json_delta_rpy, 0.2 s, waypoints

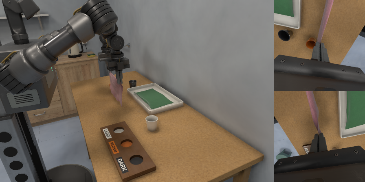R 479 -69 180, 0 0 -100, 99 12 0, 2. L 453 156 180, 0 0 -100, -99 -12 0, 2. Base. Camera 336 -1006 526, 22 89 -40, 96 -27 -6

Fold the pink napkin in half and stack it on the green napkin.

{"right": {"position": {"x": 43.3, "y": 0.2, "z": 40.5}, "rotation": {"roll": 0.2, "pitch": -1.6, "yaw": 0.0}, "grip": 0.04}, "left": {"position": {"x": 41.5, "y": -0.1, "z": 40.4}, "rotation": {"roll": 0.1, "pitch": -1.8, "yaw": 0.0}, "grip": 0.05}}
